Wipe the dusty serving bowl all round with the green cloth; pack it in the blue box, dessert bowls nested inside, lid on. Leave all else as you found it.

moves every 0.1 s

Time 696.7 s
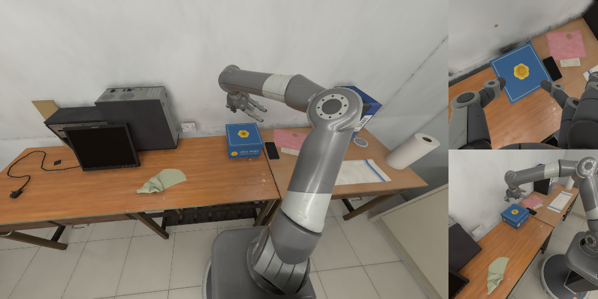C548 R523628431527586544590494456071t500452676i530624658m500546678r470624657e564558323 E495548

R500497500
hold
hold
hold
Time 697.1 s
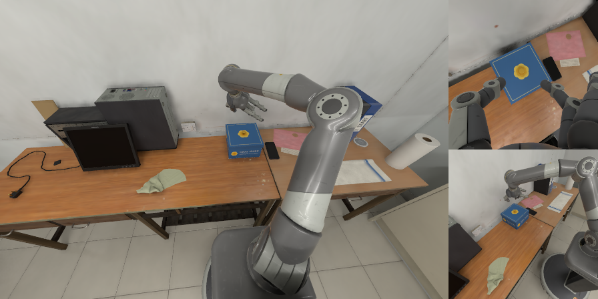C548 R523627430528586544590494456071t500452676i530625657m500546678r470624657e564558323 E495548

hold
hold
hold
hold
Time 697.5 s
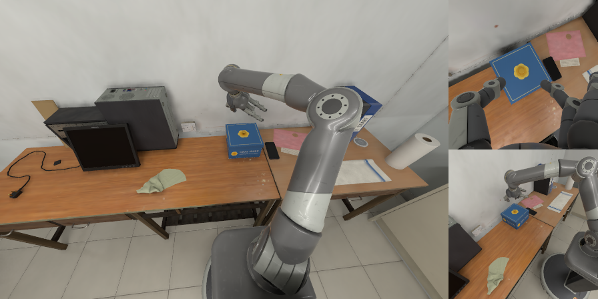C548 R523627430528586544590494456071t500452676i530625657m500546678r470624657e564558323 E495548

done
